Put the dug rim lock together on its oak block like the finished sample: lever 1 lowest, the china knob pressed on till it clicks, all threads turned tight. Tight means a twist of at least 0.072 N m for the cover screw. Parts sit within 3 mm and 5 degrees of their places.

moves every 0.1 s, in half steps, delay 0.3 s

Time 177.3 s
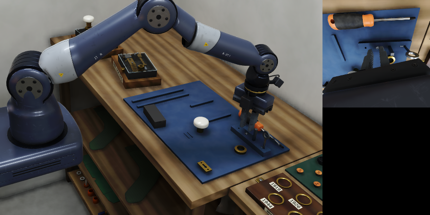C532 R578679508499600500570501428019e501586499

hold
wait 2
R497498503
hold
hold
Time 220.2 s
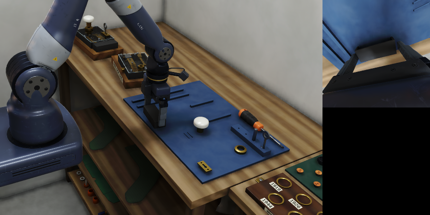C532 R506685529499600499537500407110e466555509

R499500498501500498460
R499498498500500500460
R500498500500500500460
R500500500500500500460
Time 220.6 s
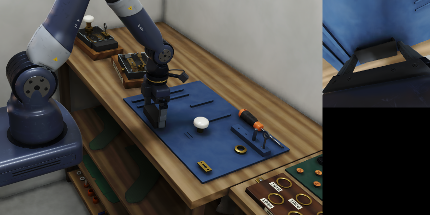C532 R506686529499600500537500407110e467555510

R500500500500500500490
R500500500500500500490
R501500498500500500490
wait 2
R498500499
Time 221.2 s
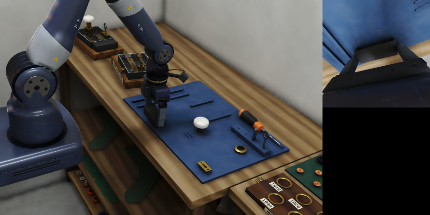C532 R506686529499600499538500407100e467555510

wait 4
R501492498
R500480500500502500500
R497454510501506498500
R492432523501510498500
R485424550500522500500
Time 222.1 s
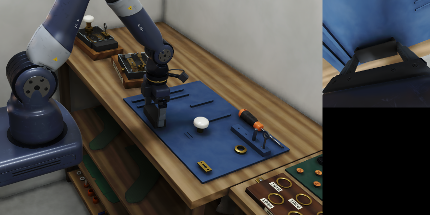C532 R506685529499600499537500407100e466555510

R480432577500536500500
R476456601502546501500
R472480617502552501500
R468494622502556501500
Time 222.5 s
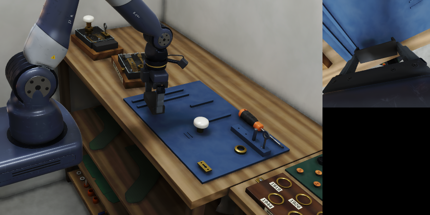C532 R505673534500600499528499404100e457550508

R468498622502556501500
R468498624502556501500
R468498624502558501500
R468498622502556501500
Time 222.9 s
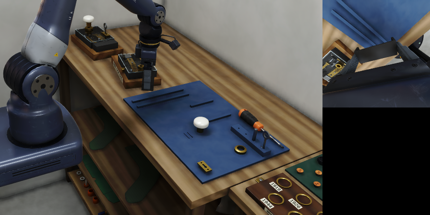C532 R499667559500600499490499400100e453551517

R470498622500556500500
R471498621500556500500
R468498622502558501500
R469498620502556499500
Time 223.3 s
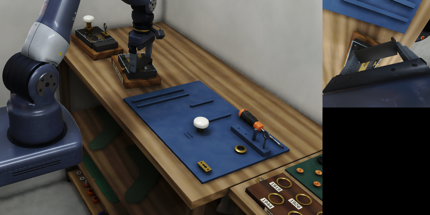C532 R492667586500600500449500414100e453558532

R470500616502554499500
R475508597502546501500
R480516575502538501500
R488516545502524501500
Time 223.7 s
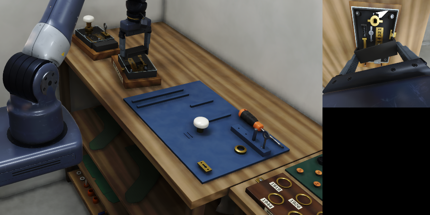C532 R486667613500600499418500443100e452569547

R495510519500510500500
R499502504
hold
hold
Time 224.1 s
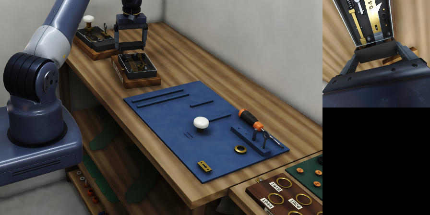C532 R482671631500600499405500468100e451582558

hold
R501498498
hold
hold
R499494496
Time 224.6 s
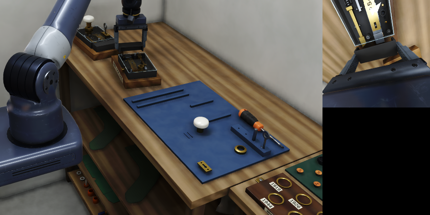C532 R482672632500600499405500469100e451583559

hold
R499496498502500501500
R499498498508500502500
R497500497512502503500
R497500495510502503500
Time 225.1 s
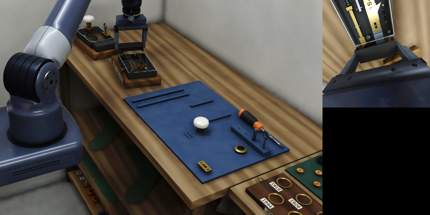C532 R482672632500600499405500469100e451583559

R499500498504500501500
R501502498
R499506498
R499508496
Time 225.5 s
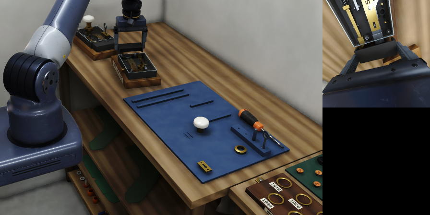C532 R481673632498600505405500470100e452580557

R499506496
R501504498
R501502498
R499500498
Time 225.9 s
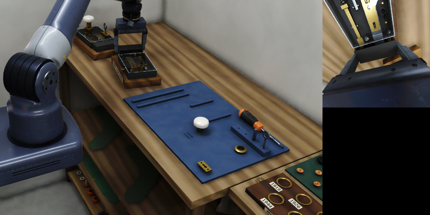C532 R481675632498600505405500470100e452581558

R499500498
R499500498
R499500498
R499502498
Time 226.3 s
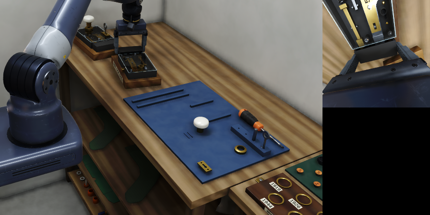C532 R482676632498600505405500470100e452582558

R499506498
R499508496
R499506496
R499502496
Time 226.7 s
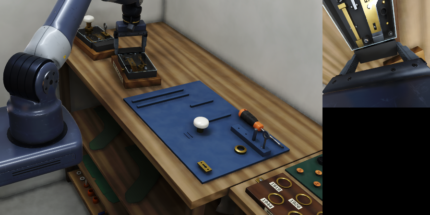C532 R482678632498600505405500470100e452582559

R499500496
R499500496
hold
hold
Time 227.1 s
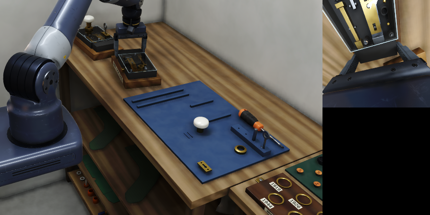C532 R482680632498600506405500469100e452583559

R499498496
R499492496
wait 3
R499498496
R499500496
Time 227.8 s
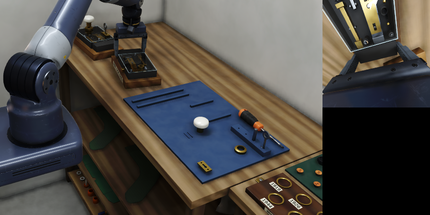C532 R482679632498600506405500469100e452583559

hold
R499500496
hold
hold
R499498496
R499494496
R499492496
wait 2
R499496496
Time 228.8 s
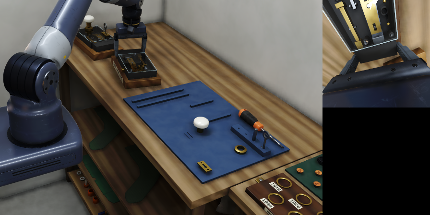C532 R482680632498600506405500469100e452583559

R499498496
R499500496
R499500496
hold
hold
R499498496
R499494496
R499492496
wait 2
R499496496
R499498496
R499500496
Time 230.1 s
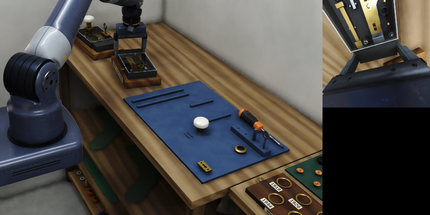C532 R482679632498600506405500469100e452583559

R499500496
hold
hold
R499498496
R499494496
R499492496
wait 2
R499496496
R499498496
R499500496
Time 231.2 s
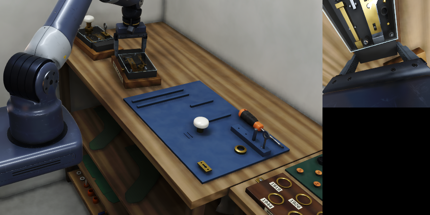C532 R482679632498600506405500469100e452583559

R499500496
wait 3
R501498496
hold
R501498498
hold
R499498498
R499498498502500501500
R497498497
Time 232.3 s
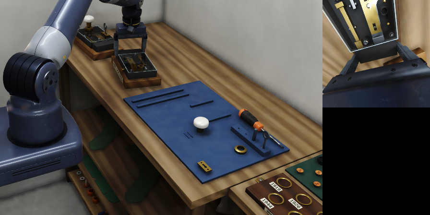C532 R482680632498600505405500469100e452584559

R497498495
hold
R500498494
hold
R502498494
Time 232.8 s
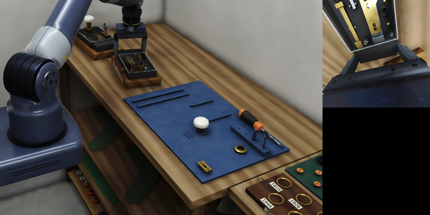C532 R482680632498600506405500470100e452583559

R501498496
hold
R499500496
hold
hold
R499498496
R499494496
R499492496
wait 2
R499496496
R499498496
R499500496
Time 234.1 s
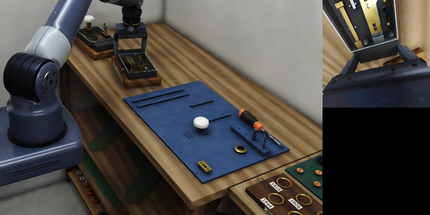C532 R482680632498600506405500469100e452583559

hold
hold
R499496498
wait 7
R499498498500500500510
R499498498500500500505
hold
hold
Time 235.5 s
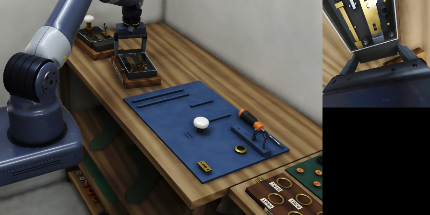C532 R482680632498600506405500469101e452583559

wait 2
R501490496
R501478496
R503460490502496501500
R506448479502490501460
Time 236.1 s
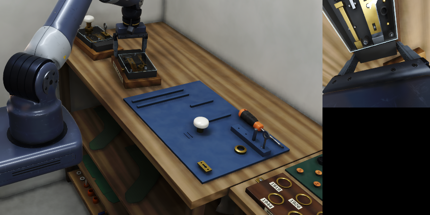C532 R481680632498600506405500469105e452583559

R517460451501474498460
R526482424499456498460
R537492396498440499460
R544496379498430499460
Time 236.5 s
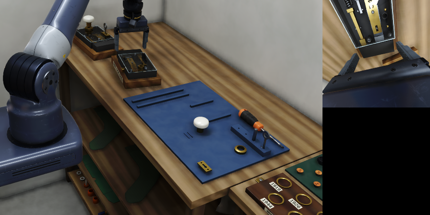C532 R483671629498600507407500464100e452579556

R548498372498426499460
R548498372499424498462
R548498370499422498500
R546498369499424498500
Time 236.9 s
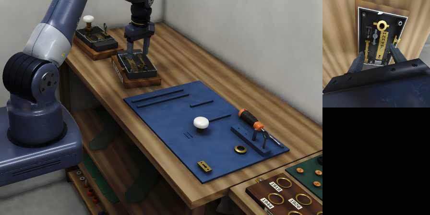C532 R491670605496600504433500425064e455568544

R548498370498424499500
R548498372498424499500
R550500372499424498500
R550498372501424498500
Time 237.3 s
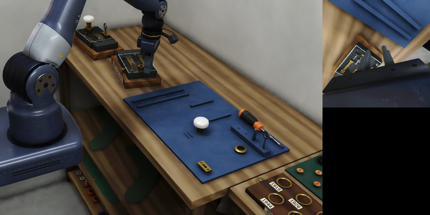C532 R501670577496600501485501401030e459559530

R550498370501424498500
R550500370499422498500
R550500370499422498500
R550498372501424498500
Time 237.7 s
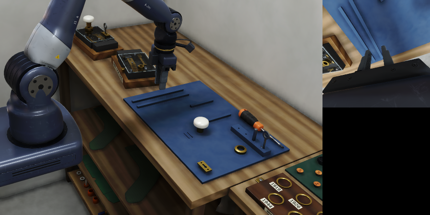C532 R512670549496600500542501409030e462555516

R550498372501424498500
R550498372501424498500
R552500371501424498500
R552504373499424498500
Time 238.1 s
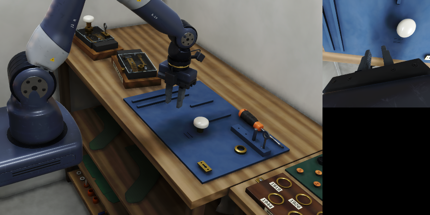C532 R522670521498600499585502447030e465553504

R550520372499424498500
R549534374500426500500
R543546391500434500500
R535548414498448499500
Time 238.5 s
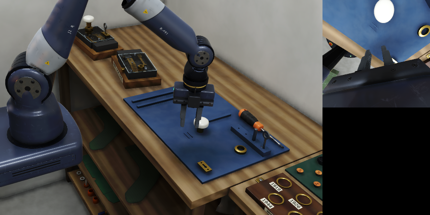C532 R532671493499600499600501502030e470554492

R523536444499466498500
R513518472501482498500
R504506491
R501502498
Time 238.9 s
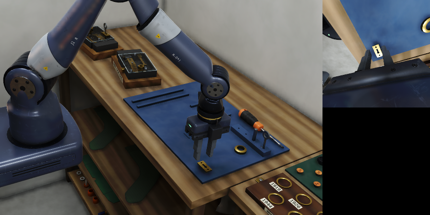C532 R540680471499600500589501545030e480562481

R500500500498500499500
hold
hold
hold
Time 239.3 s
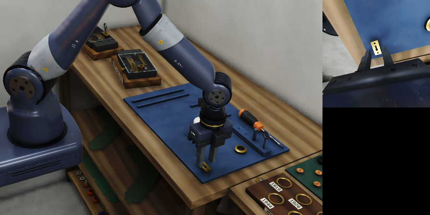C532 R541682468499600500587501549030e483564479

hold
R498500501
R497500503
hold
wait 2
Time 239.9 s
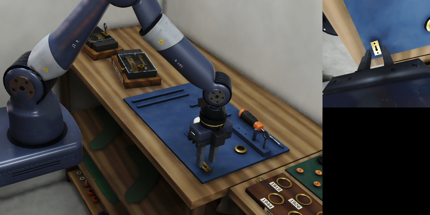C532 R541682469499600499587501549030e483564479

R500506500
R500512500
R500514500
R500510500
R498508499
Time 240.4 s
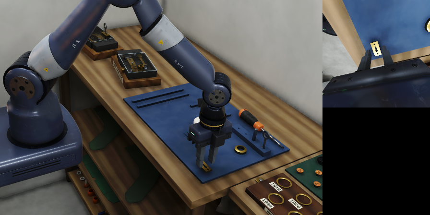C532 R541683469499600499587501549030e483564479

R498504499
hold
R500500500500500500470
hold
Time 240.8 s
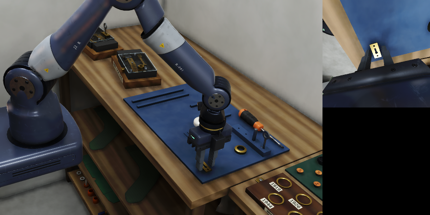C532 R541686469499600499587501549030e484566479

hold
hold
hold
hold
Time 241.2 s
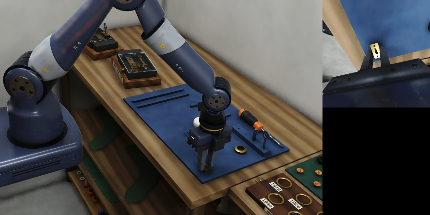C532 R541686469499600499587501549020e485566479

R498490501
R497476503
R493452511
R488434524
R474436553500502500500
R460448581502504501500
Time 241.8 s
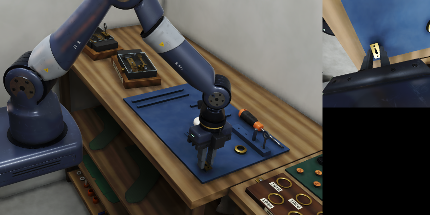C532 R541684469499600499587501549020e483565479

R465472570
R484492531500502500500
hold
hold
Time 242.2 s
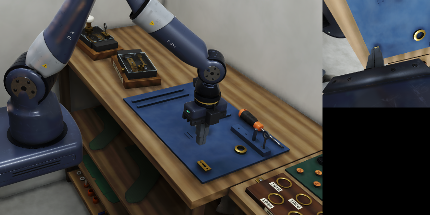C532 R536671481500600499588500548000e473556485

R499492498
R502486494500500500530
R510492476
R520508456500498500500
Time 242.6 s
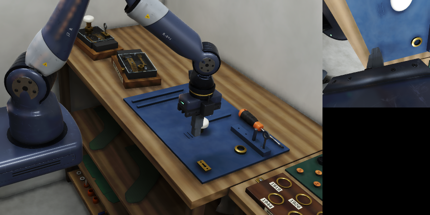C532 R534670485500600499588500547000e471555487

R525528443502496501500
R526544439
R518552455
R508550477
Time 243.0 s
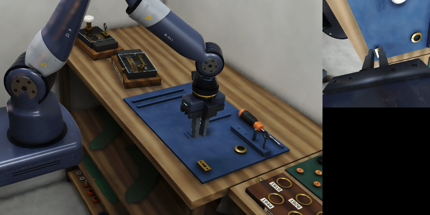C532 R536669479500600499588501548019e473556485

R502534494
R498518499
hold
hold
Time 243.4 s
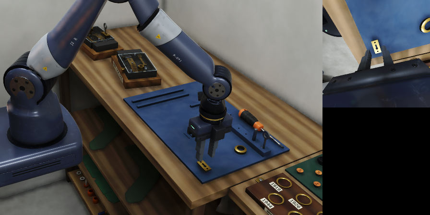C532 R541679470499600500587500549030e481562480

hold
R500508500
R500516500
R498516499
R498512499
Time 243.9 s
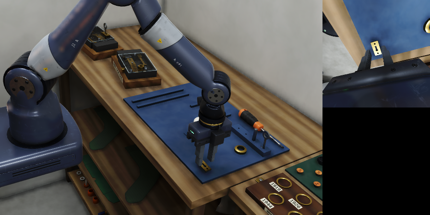C532 R541682470500600500587500549030e482564479

R498508499
hold
hold
R500500500500500500470
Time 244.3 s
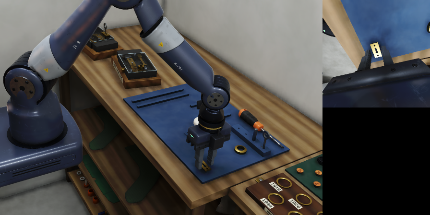C532 R541685470500600500587500549030e484565479

hold
hold
hold
hold
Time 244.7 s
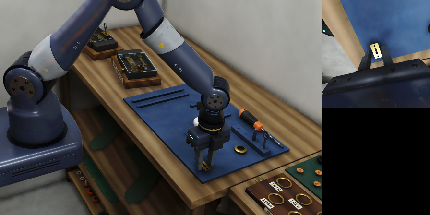C532 R541686470500600500587500549025e484566479

hold
R498490501
R497478503
R493454511
R488434524
R474434551500502500500
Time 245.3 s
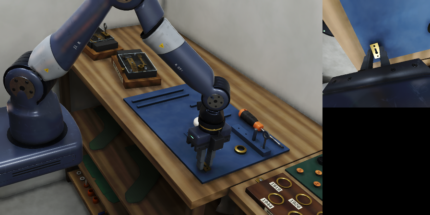C532 R541685470499600500587500549020e484565479

R463448579
R452468603502504501500
R446488614502506501500
R445498618500506500500
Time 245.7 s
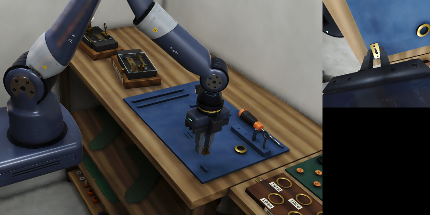C532 R538673476500600500588500548020e476558483

R445500618500504500500
R445500618502504501500
R442500619502504501500
R442500619502506501500
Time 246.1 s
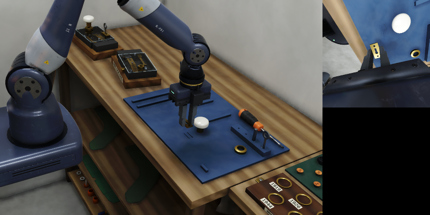C532 R527669500500600499589500545020e467553494

R444500620502506501500
R446500618502504501500
R444500620502504501500
R445500618502506501500
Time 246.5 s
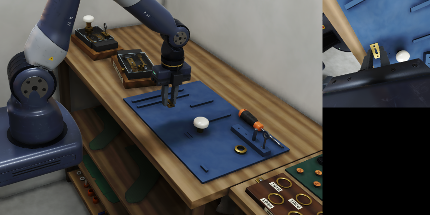C532 R515669527500600499591500542020e460551504

R444500620501506502500
R446500620501504502500
R446502620500504500500
R444500620500506500500
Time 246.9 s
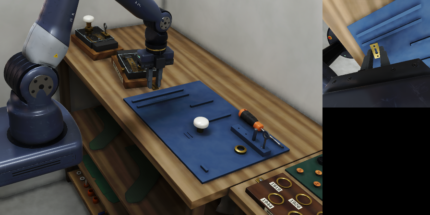C532 R503669553501600500592500538020e456552515

R444500620502506501500
R447500616502504501500
R447500614502504501500
R454504598502504501500
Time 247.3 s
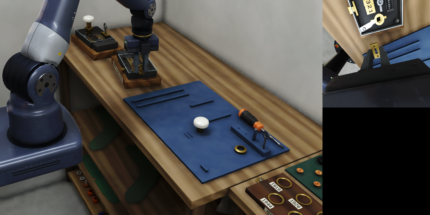C532 R492669580500600499594500535020e453556529

R464510575
R477512548502502501500
R488512524
R496508507
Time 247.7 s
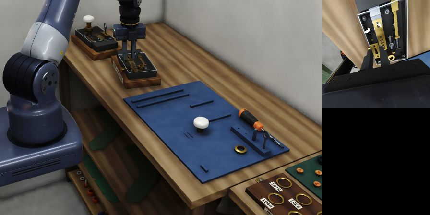C532 R481670604500600499595500532020e449564542

hold
hold
hold
hold
